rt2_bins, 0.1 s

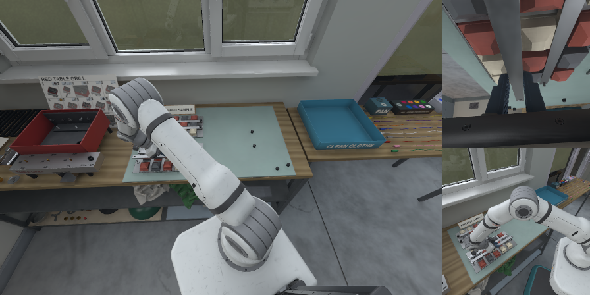R 563 100 75, -27 -59 -76, 91 -41 0, 18. Base. Head -27 52. Camera -9 116 793, 55 -28 -79, -46 -89 0

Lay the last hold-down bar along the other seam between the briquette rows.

0 128 129 125 128 128 128 235 128 128 128 128 128
